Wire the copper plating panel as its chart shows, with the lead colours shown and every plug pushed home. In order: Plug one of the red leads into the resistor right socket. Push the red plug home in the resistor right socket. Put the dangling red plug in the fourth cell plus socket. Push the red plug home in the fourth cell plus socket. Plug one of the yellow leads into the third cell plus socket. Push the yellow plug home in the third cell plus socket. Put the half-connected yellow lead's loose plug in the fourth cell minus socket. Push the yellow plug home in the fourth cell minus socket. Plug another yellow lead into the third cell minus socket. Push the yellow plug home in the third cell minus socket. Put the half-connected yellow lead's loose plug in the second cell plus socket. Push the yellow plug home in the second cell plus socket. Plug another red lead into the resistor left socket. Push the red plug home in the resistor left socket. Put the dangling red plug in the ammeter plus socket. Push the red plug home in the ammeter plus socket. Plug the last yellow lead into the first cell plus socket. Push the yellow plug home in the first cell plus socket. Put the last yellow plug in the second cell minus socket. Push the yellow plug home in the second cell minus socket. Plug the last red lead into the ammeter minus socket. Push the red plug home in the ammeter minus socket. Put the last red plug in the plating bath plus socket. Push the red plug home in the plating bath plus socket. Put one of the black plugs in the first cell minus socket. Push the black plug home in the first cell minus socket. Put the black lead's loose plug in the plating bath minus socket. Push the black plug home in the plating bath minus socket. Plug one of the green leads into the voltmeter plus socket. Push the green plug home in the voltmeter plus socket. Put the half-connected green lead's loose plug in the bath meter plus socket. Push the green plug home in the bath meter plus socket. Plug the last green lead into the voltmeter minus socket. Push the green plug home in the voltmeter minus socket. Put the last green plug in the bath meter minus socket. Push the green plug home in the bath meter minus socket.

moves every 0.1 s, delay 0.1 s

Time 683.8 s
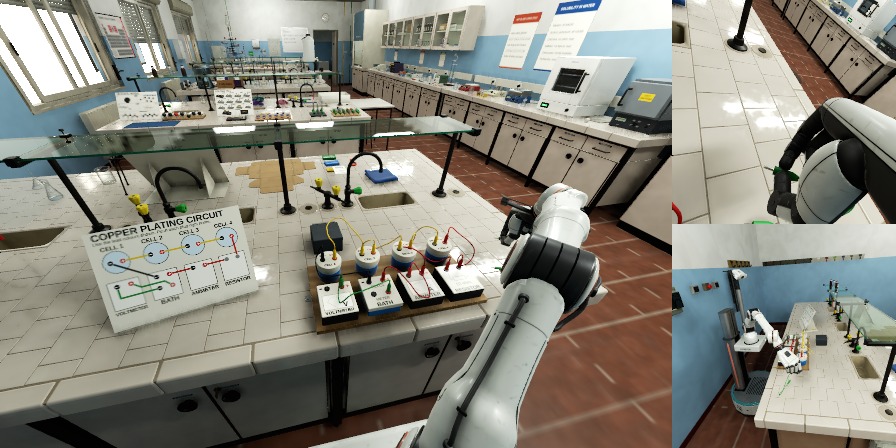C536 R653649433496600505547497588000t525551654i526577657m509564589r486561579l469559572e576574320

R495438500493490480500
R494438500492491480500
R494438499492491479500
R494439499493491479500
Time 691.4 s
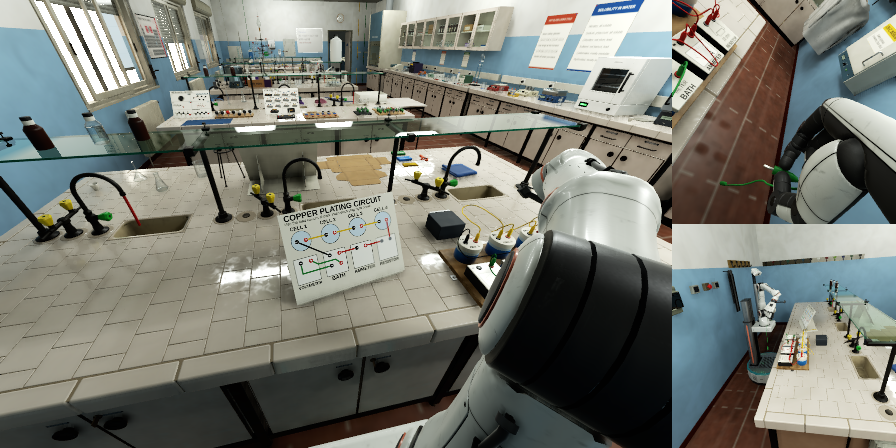C536 R635622347495599484600504491000t525552655i527576657m509564589r486561580l469560572e539541276

R500510511515527515500
R500507512513527516500
R499506513512528516500
R498506513511529517500
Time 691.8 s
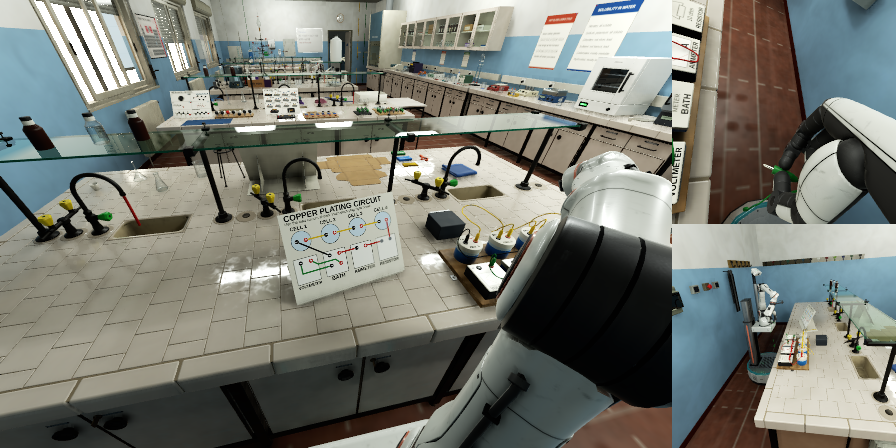C536 R633627354471594517580534451000t525552655i527576657m509564589r486561579l469560572e548544284

R498505512509528517500
R498506512509528517500
R497506513508528518500
R496506513507528519500
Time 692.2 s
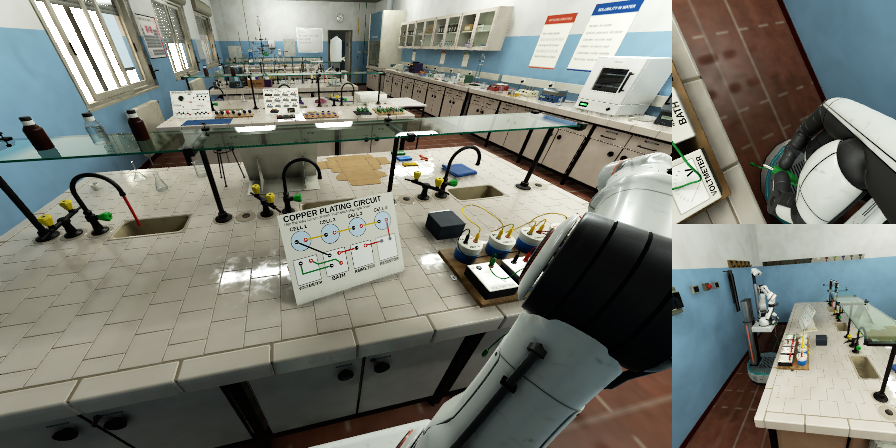C536 R632630362461581544541558429000t525552655i527576657m509564589r486561579l469560572e558548289

R496506513506528519500
R495506513506528519500
R495507513505528520500
R495507513505527521500
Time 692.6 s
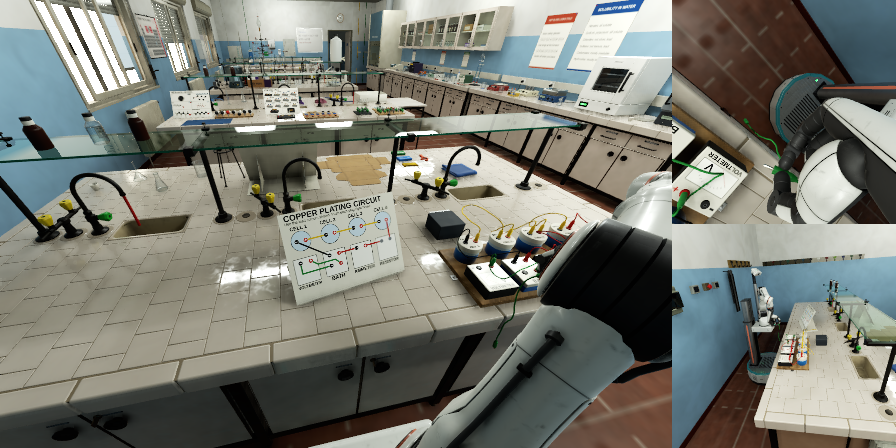C536 R630631368464567564496568427000t525552655i527576657m509564589r486561579l469560572e566552291

R495506513504526522500
R494506513504525522500
R493506514504525523500
R493506514504524523500
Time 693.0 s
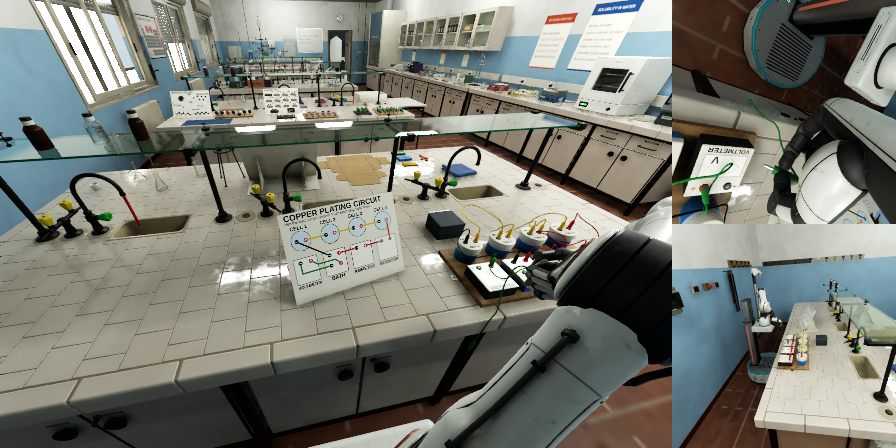C536 R629634377476552582441559445000t525552655i527576657m509564589r486561579l469560572e573555292

R493506514503523523500
R493505514503522524500
R493505514504522525500
R493505516504521525500
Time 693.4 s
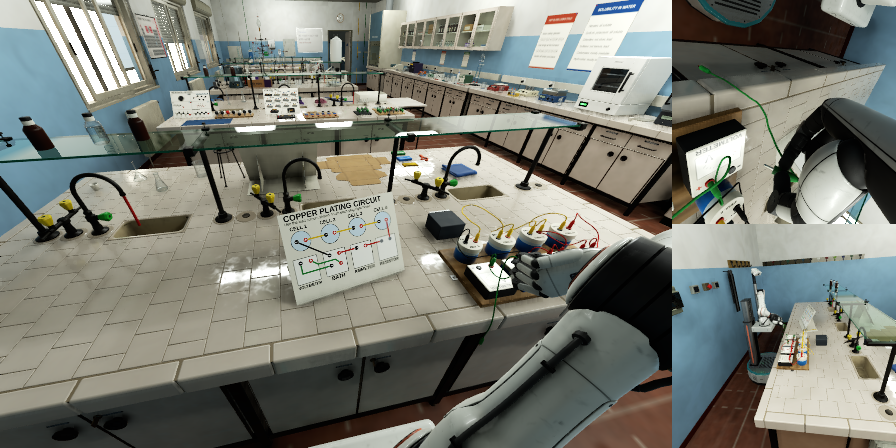C536 R627636383487544589412536470000t525552655i527576657m509564589r486561579l469560572e576557291

R492504521503520524500
R491503527502520522500
R490502536500518515500
R489503542497515509500
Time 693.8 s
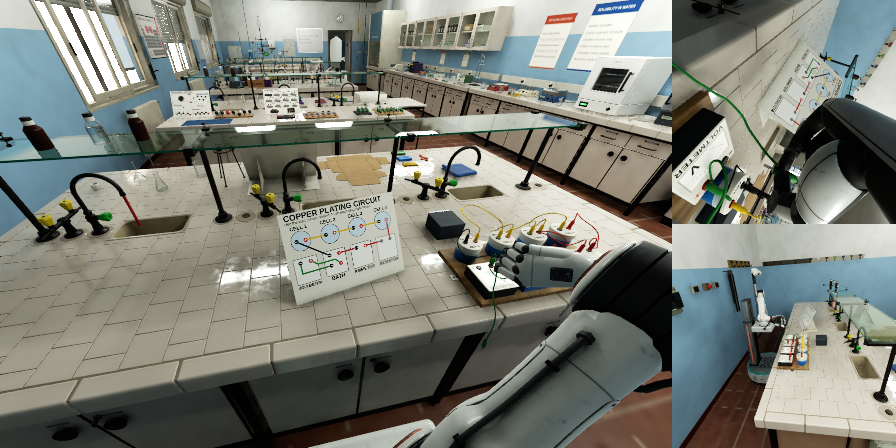C536 R625638394501540592400502500000t525552655i527576657m509564589r486561579l469560572e576558293

R489511537495512504500
R491519527496508501500
R494523515498505500500
R496522507
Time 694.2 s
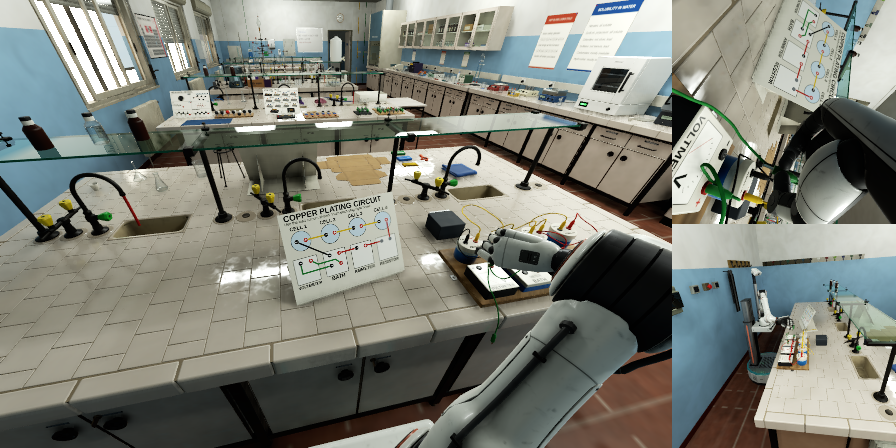C536 R623645409512547587401496516000t525552655i527576657m509564589r486561579l469560572e575559298

R497513502
R497505500t500508496i501492496
Rt500507496i501493496
R498499499500500499500t500504498i501496498
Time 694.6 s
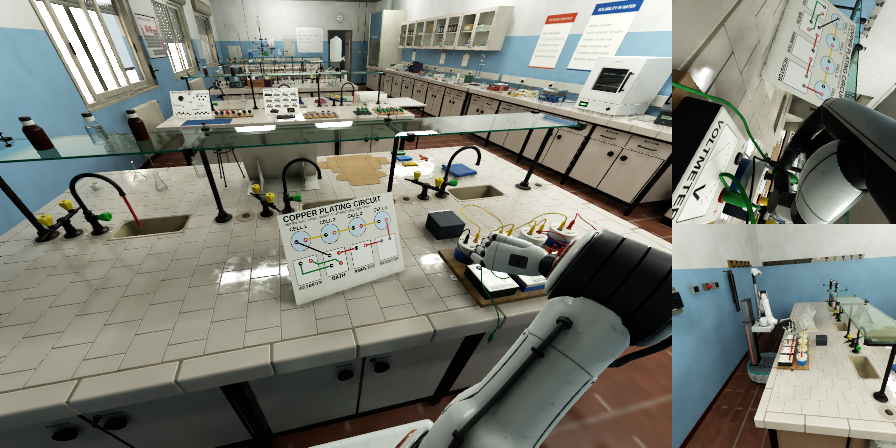C536 R622649410513547587401496517000t525551655i526576657m509564589r486561579l469560572e576560299

Rm500500501
R499499499l500500501
Rr499500501
hold
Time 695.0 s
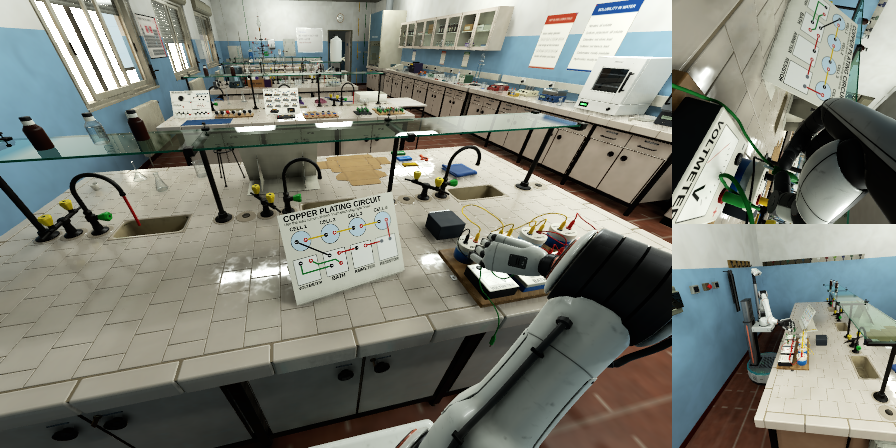C536 R622649410513547587401497517000t525551655i527576657m509564590r486561580l469560573e576560299

hold
hold
hold
hold
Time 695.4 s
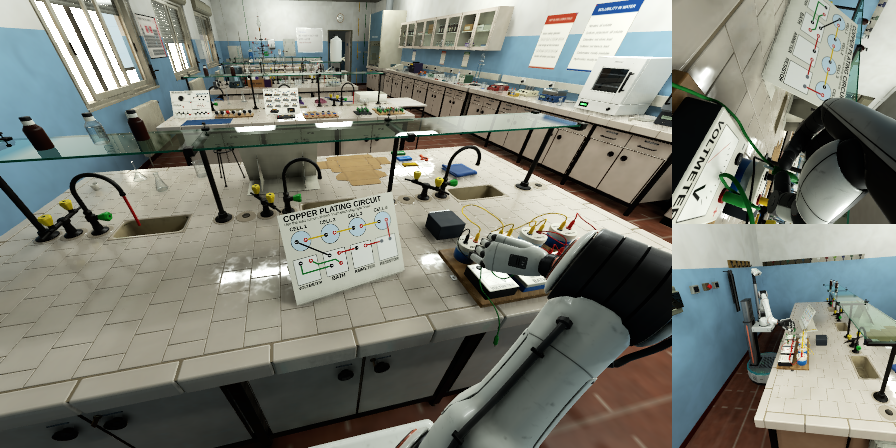C536 R622649410513547587401497517000t525551655i527576657m509564590r485561580l468560573e576560299

hold
hold
hold
hold
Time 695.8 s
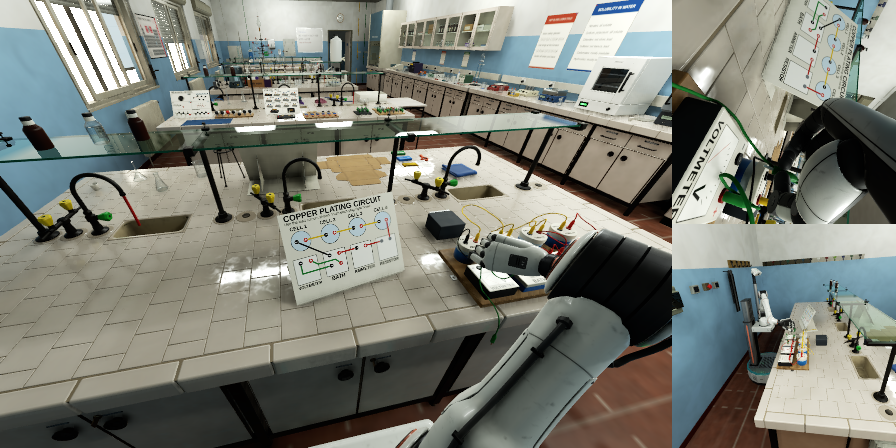C536 R622649410513547587401497517000t525551655i527576657m509564590r485561580l468560573e576560299

hold
hold
hold
hold
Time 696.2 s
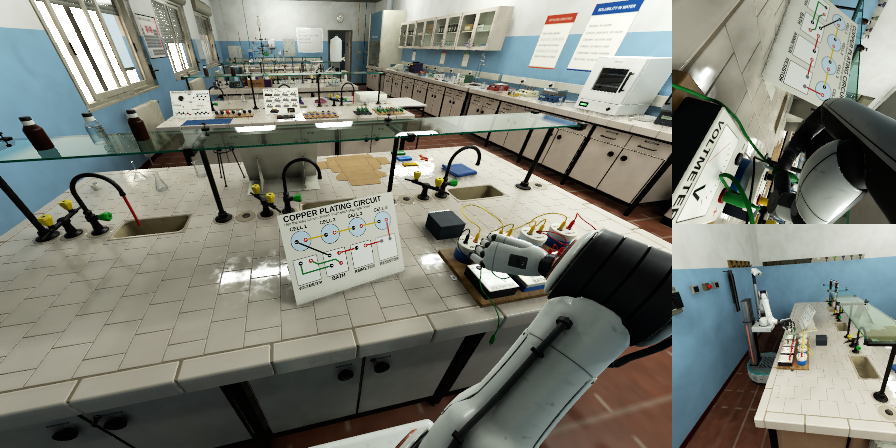C536 R622649410513547587401497517000t525551655i527576657m509564590r485561580l468560573e576560299

hold
hold
hold
hold
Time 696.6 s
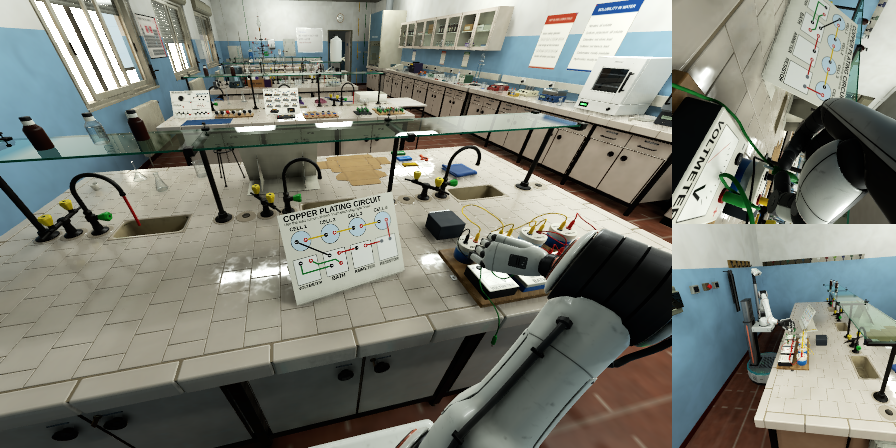C536 R622649410513547587401497517000t525551655i527576657m509564590r485561580l468560573e576560299

hold
hold
hold
hold
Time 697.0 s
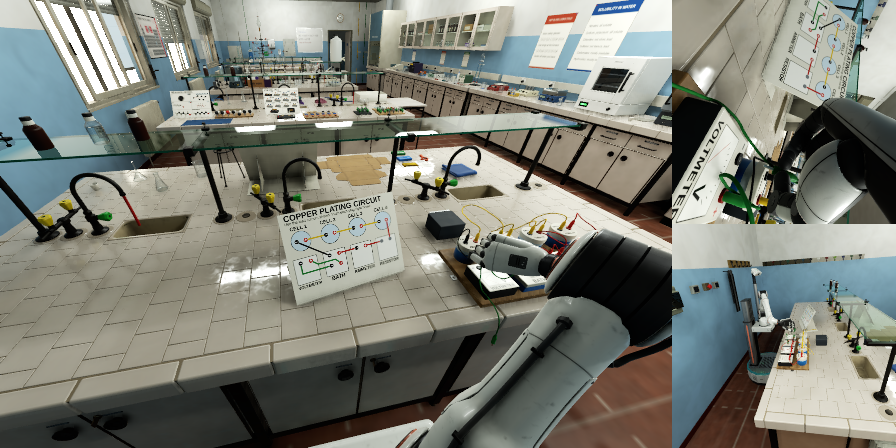C536 R622649410513547587401497517000t525551655i527576657m509564590r485561580l468560573e576560299

hold
hold
hold
hold
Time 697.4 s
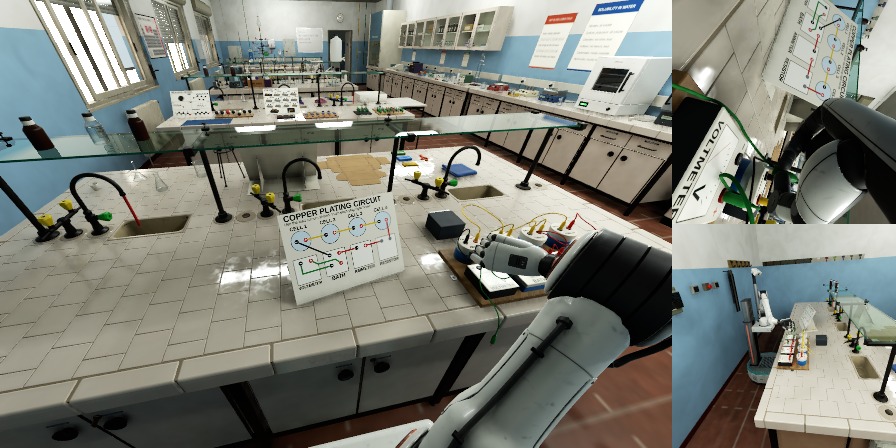C536 R622649410513547587401497517000t525551655i527576657m509564590r485561580l468560573e576560299

hold
hold
hold
hold
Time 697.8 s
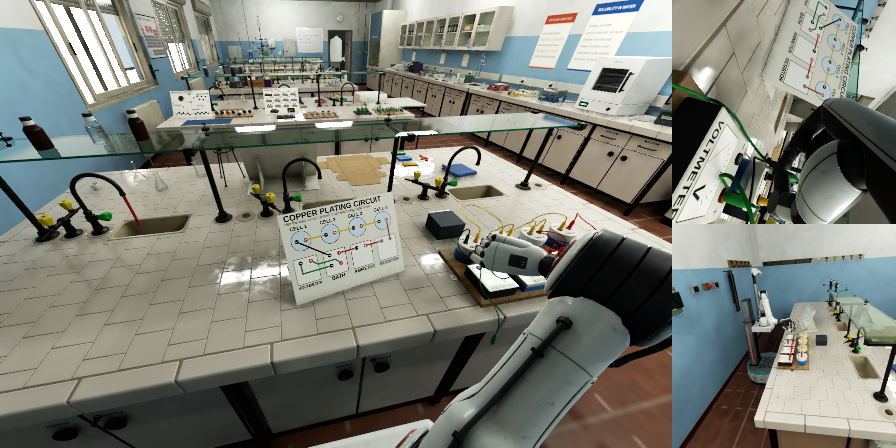C536 R622649410513547587401497517000t525551655i527576657m509564590r485561580l468560573e576560299

R499501499501500500500
R499503499504500499500
R499505500505500499500
R499505500505500499500
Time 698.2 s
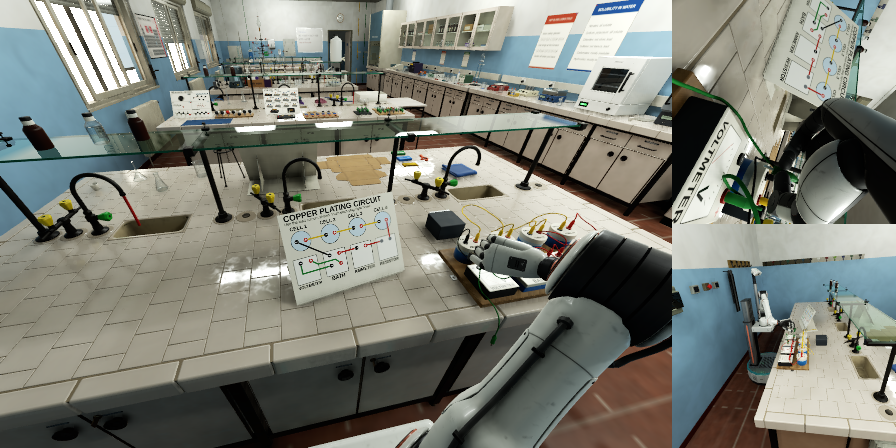C536 R622651410514542590401497517000t525551655i527576657m509564590r485561580l468560573e577560299

R499505499505500499500
R499505499506501499500
R499505499506500499500t500505498i500495497m500500501l501499500
R499505499505500499500
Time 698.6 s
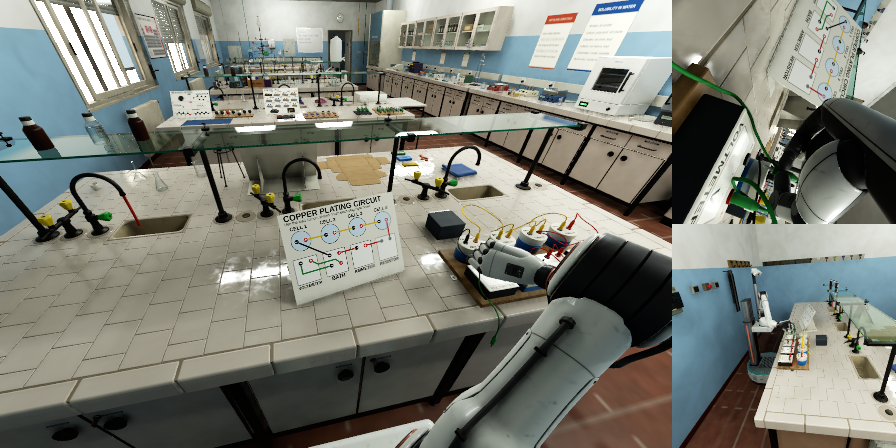C536 R622653410514535592401497517000t525551655i527576657m509564590r485561580l468559573e579562300

R499504499504500500500
R498504500503500500500
R498505500
R499505500
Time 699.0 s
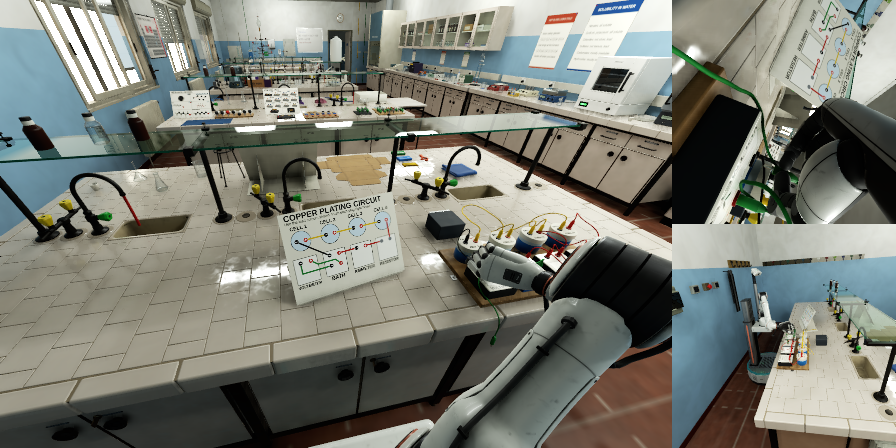C536 R622655410515531594401496517000t525551655i526576657m509564590r485561580l469559573e580564301

R499504499
R499504499
R499504499
R499503499
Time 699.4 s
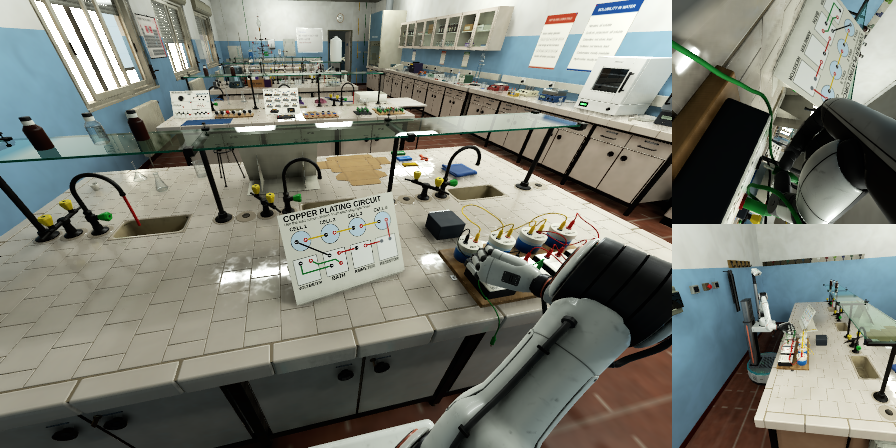C536 R622657410515531594401496516000t525551655i526576657m509564590r485561580l469559573e581565302

R499502499
R499502499
R499502498
R498503498i501494497
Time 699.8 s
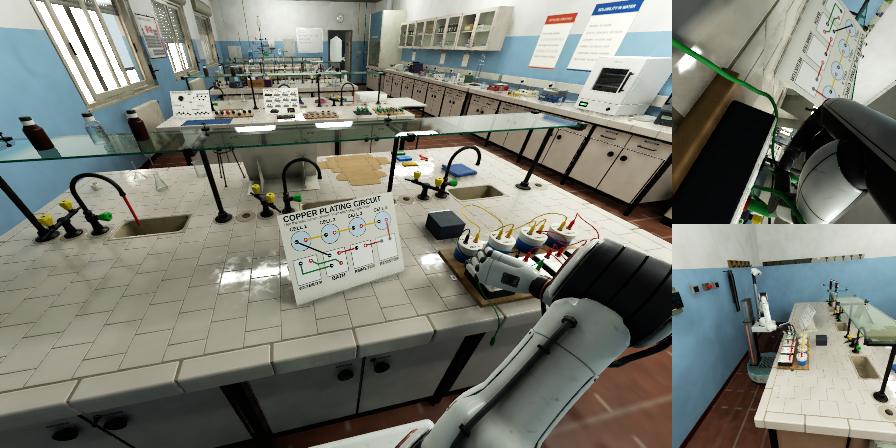C536 R622658410515531594401496517000t524551655i526577657m509564590r485561580l469559573e582565302

R498502499r500500499
R499502499
Rt501506498m500500499
Rt501507497i501493496l501501500
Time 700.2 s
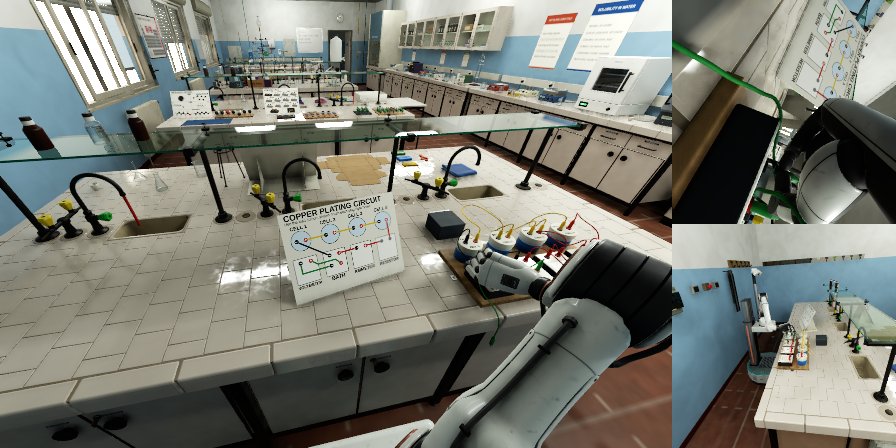C536 R622659409515531594401496517000t524551655i526577657m509564590r485561580l469559573e582565302

R499499500t502508496i502491495
Rl500500499
hold
hold
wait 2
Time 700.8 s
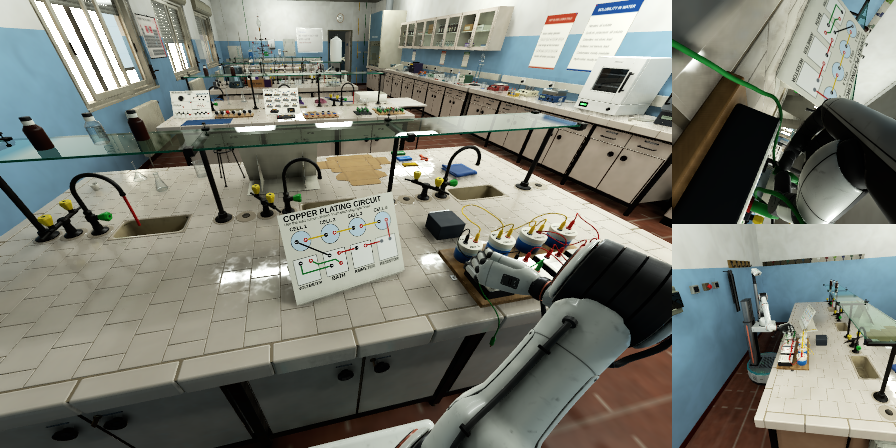C536 R622659409515531594401496517000t524551655i527576657m509564589r485561580l468559572e582565302

R499500499t501510496i501490495
R498501498
R498502498
R499504499i502490494
R499505499t502511495
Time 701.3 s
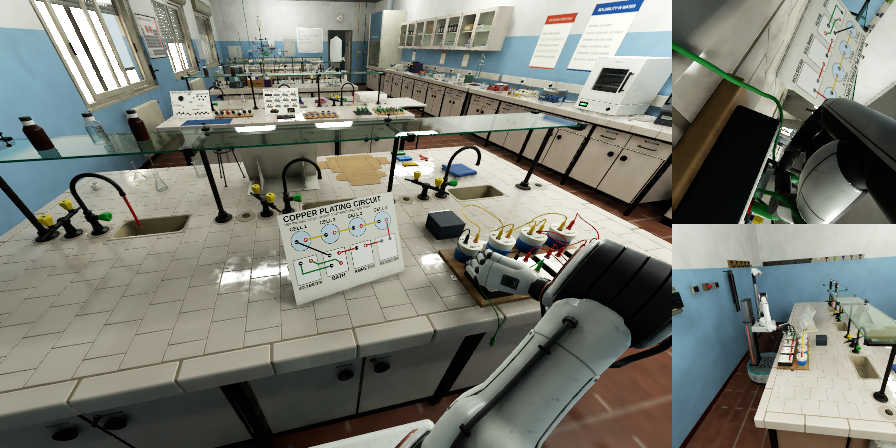C536 R622659409515531594401497517000t523552655i526576658m509564589r485561580l468559572e582566302

R499506499
R499504500
hold
hold
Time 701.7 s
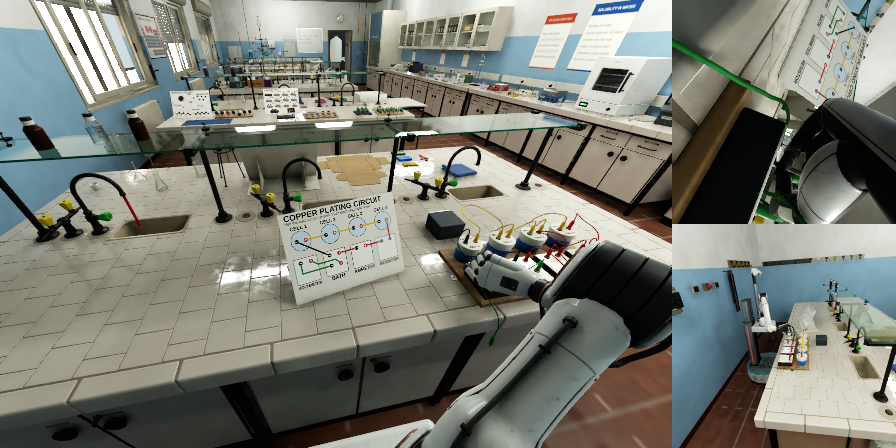C536 R622661409515531594401497517000t523552655i526576658m509564589r485561580l468559572e583566302

hold
R499503500
R499504501
R499505501
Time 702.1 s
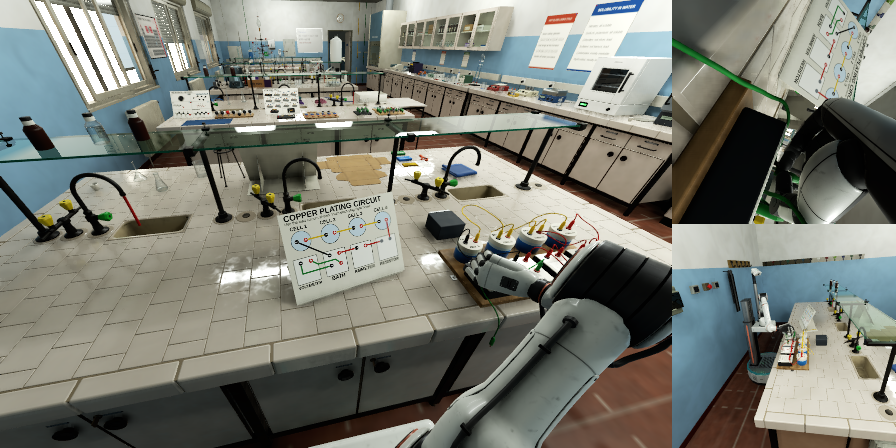C536 R622661409515531594401497517000t522552655i526576658m509564589r485561580l468559572e583566302

R499505501
R498506500
R498507500
hold
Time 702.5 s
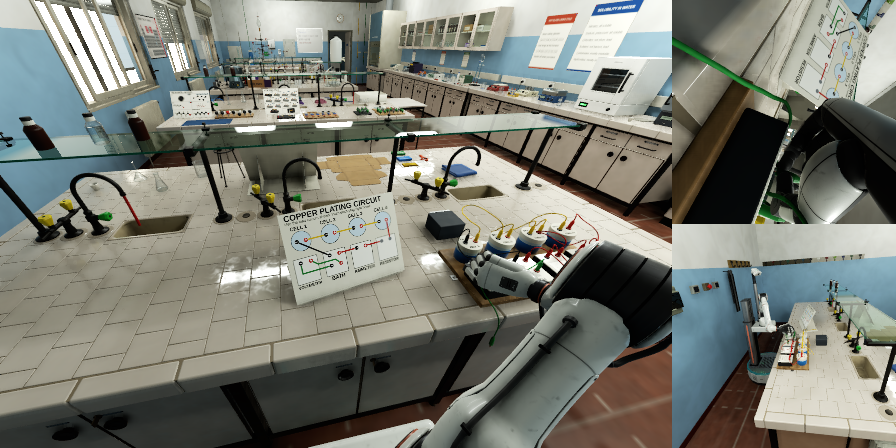C536 R622661409515531594401497517000t521552654i526577658m509564589r485561580l468559572e583567303

hold
hold
hold
hold
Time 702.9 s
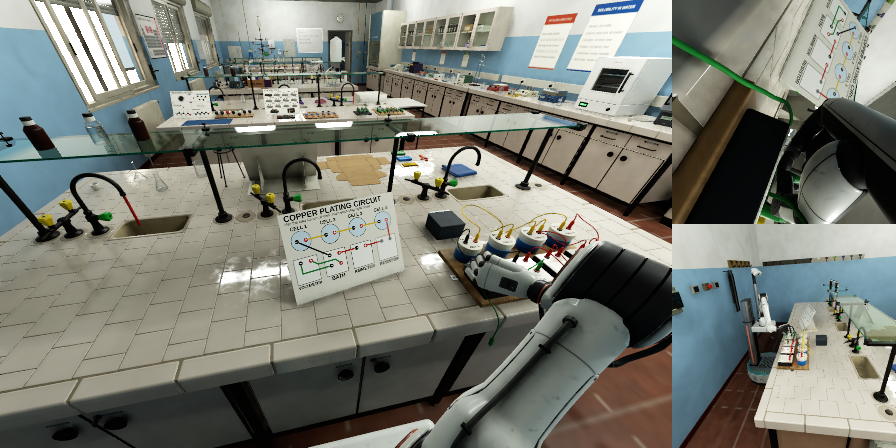C536 R622661409515531594401497517000t521552654i526577658m509564589r485561580l468559572e583567303

R499506501
R499507502
R499507502
R498508501
R498509501
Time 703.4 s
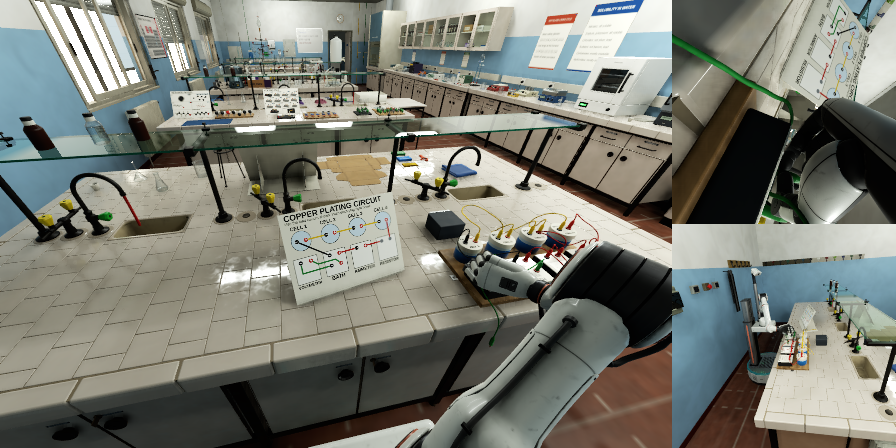C536 R622662410515531594401497517000t521552654i526577658m509564589r485561580l468559572e583567303

R498510501
R498510501
hold
hold
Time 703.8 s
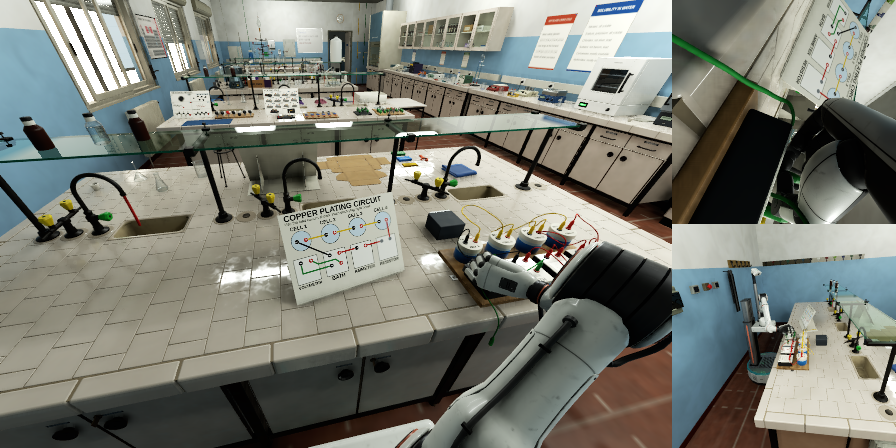C536 R622662410515531594401496517000t521552654i526577658m509564589r485561580l468559572e584567303

R498509501t504509497l501500501
R498507501t504505498i501496496m500498504r500498503l501500503
R498506501t504500500i500503499m500500508r500498505l502496506
R498502501t503497500i499507499m500499515r500497511l501497510
R498492501t502497501i499507500r500499506l501498508
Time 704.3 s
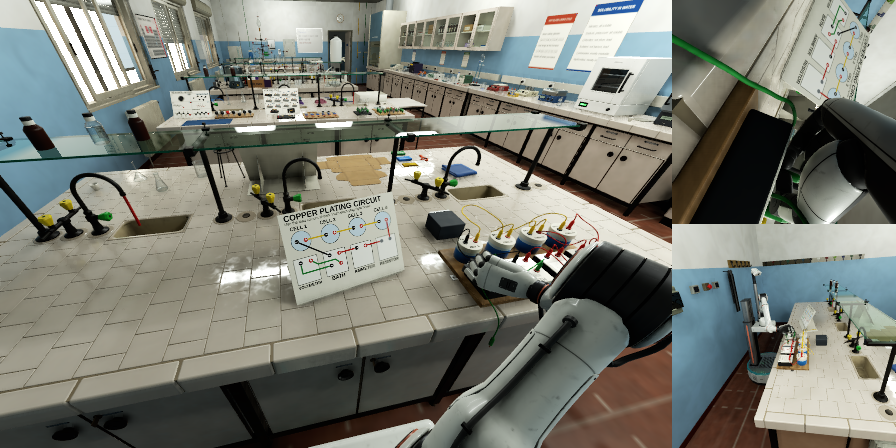C536 R622663409515532594401496517000t524551654i526581656m509562598r486558586l469555579e583567303

R499479501501500500500
R499472500r500500503l501500503
R499473500t500499500i500499500
R499483500t500500499r500500503
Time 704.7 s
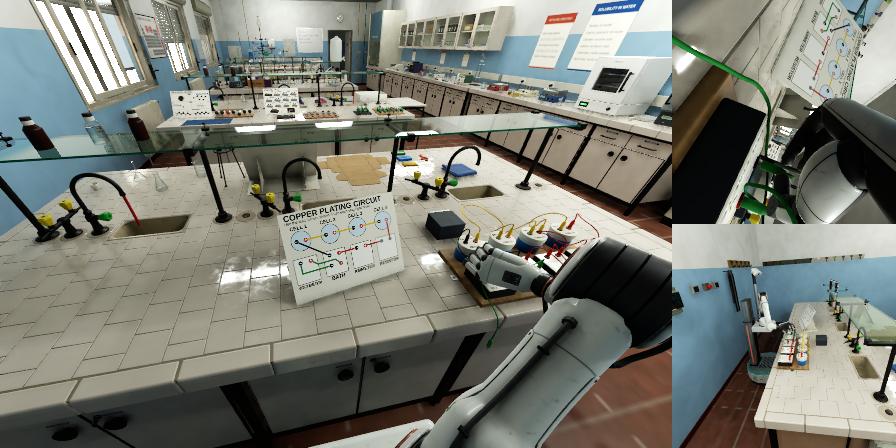C536 R622653410515531594401496517004t524549655i525585657m509562605r486558592l470555585e579563300

Rt500501500r500499502
hold
Rr500500501
hold
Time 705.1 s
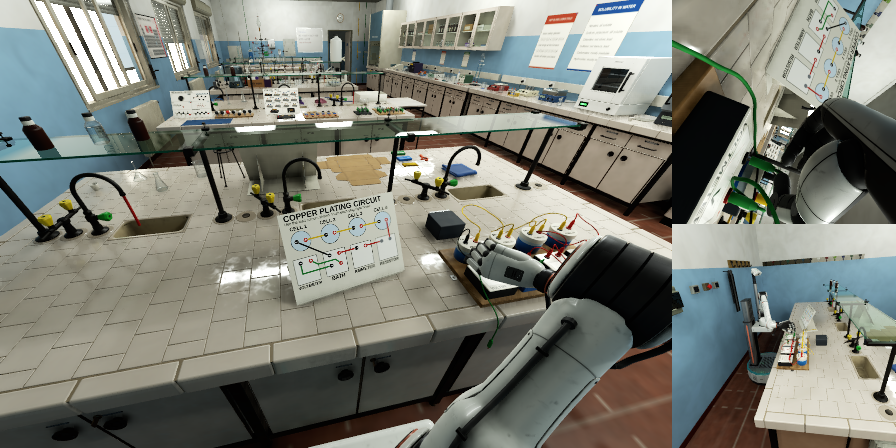C536 R622651410515531594401496517002t525549655i525585657m509562605r486557594l470555585e579562300

Rt500502500i500498500
R500499498t500505500i501495500
R501499497
Rt500504500i501495500
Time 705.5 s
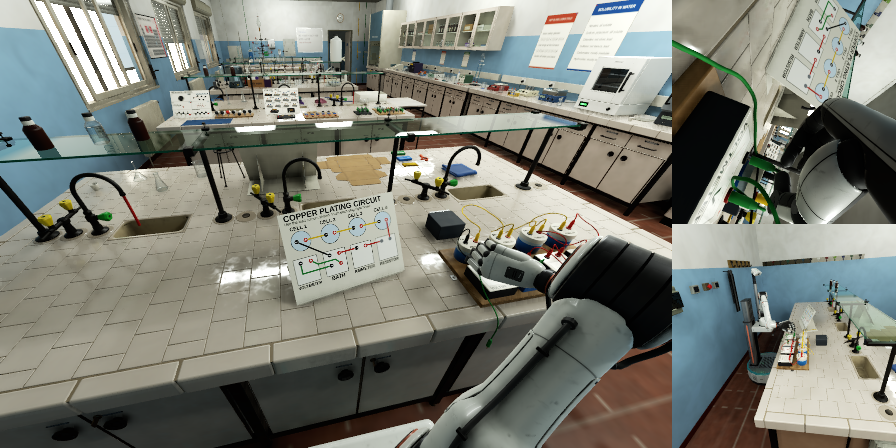C536 R622651409515531594401496517000t525554655i526581657m509562605r486557594l470555585e579562300

Rt500504500i500495500
R499501499i500495500
R499503499t500504500i500496500
R499504499t500501499i500498499r500500499l500500499
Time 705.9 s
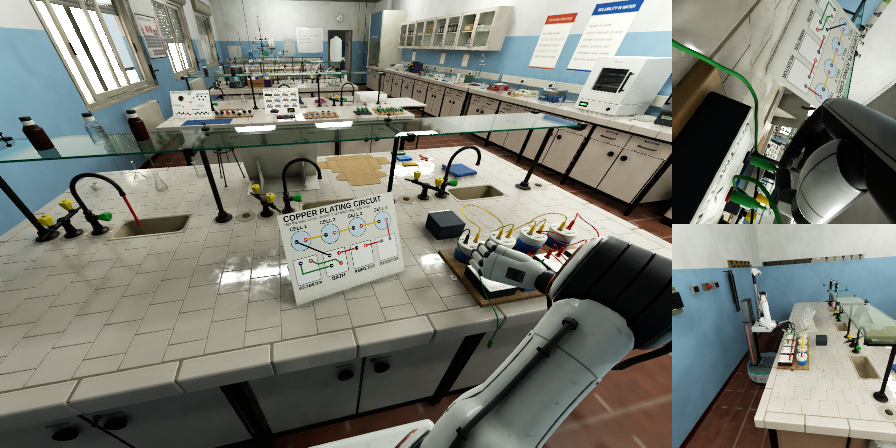C536 R622652409515531594401496517000t525557655i526576657m509562605r486557594l470555585e580563300

R499505500t500505497i501494497m500500497r500500497l500501497
R499506500t502508495i502491495m500499495r500500496l501500496
R499507499t502509495i502490495r500500496l501501496
R498509499m500500495r500500496l501501496
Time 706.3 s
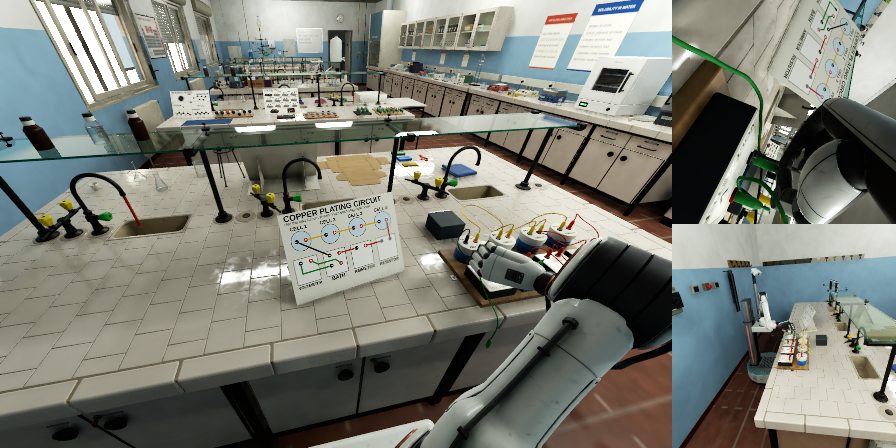C536 R623653409515530594401496517000t524558654i527575657m509561601r486557590l470556581e580563301

R498510499m500500495r500500496l501501496
R498511499m500500496r500501496l501501497
R499510499m500500496r500501496l500501497
R499512499m500500496r500501496l500501497
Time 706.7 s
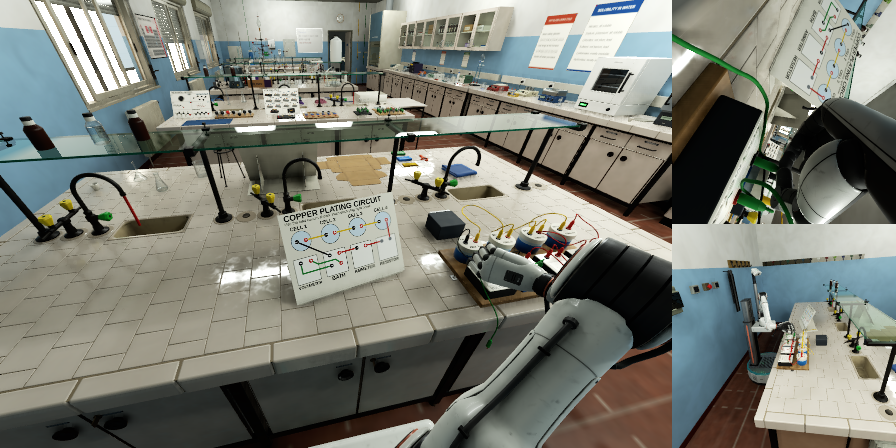C536 R623654410515530594401496517000t524558654i526575657m510562595r486558585l470558577e581564301

R499515499m500500496r500501496l500501497
R500500501500500500500m500501496l500501497
Rr499502498
Rm499502498
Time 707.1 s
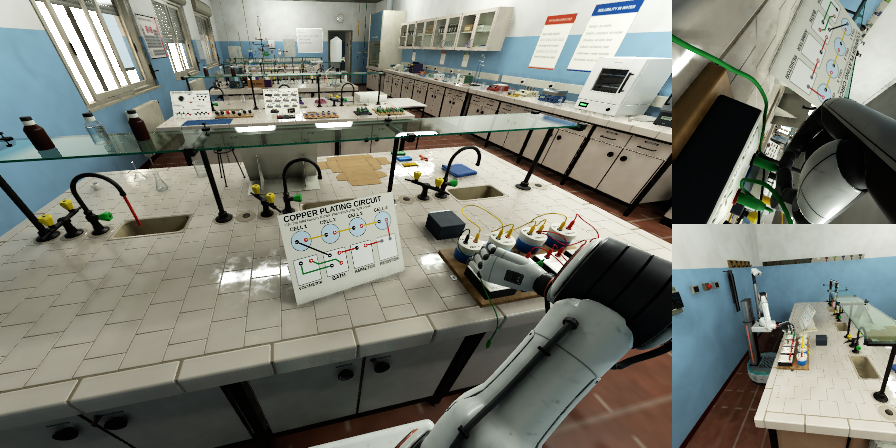C536 R623654410515530594402496517000t524558655i527575657m510563590r486559580l469559573e581564301

Rr499502499
Rr500502499
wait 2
R499500499
hold
R499500500
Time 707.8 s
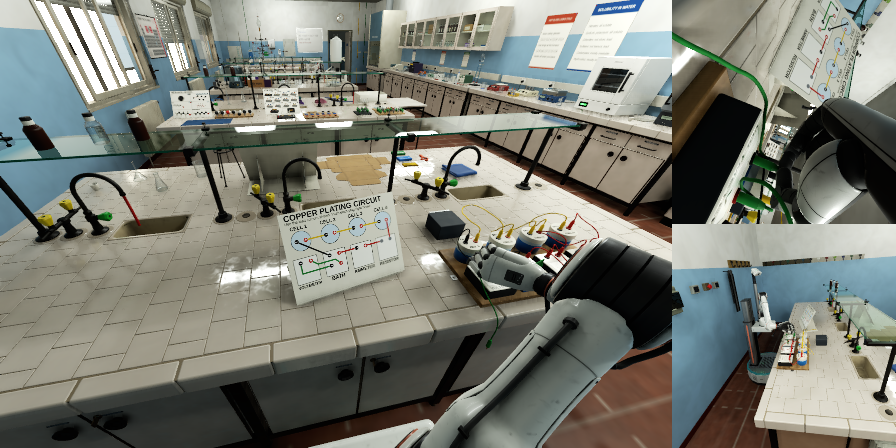C536 R623654409515530594402496517000t524558655i527575657m509564589r486561580l469559572e581564301

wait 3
Rt501507496i501493496m500500502r500499501l500500501
Rt501499498i500501498m500499507r500499502l500500504
Rt501492500i499509500m500498513r500497508l501497509
Rt501490500i499511500m500499508r500497512l501497510
